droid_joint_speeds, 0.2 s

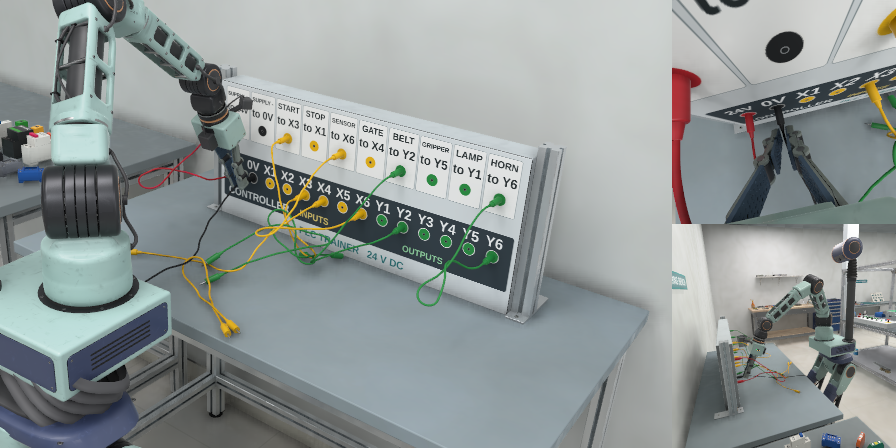R joints -46 43 -35 93 25 29 7, 646 192 126, 42 -3 -91, -5 -100 1, 10. Torso joints 348. Base. Camera -715 -863 796, 79 46 -41, 52 -85 6

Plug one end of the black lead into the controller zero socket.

[0.00, 0.00, 0.00, 0.00, 0.00, 0.00, 0.00, 0.80, 0.000, -0.002, 0.000, 0.00]
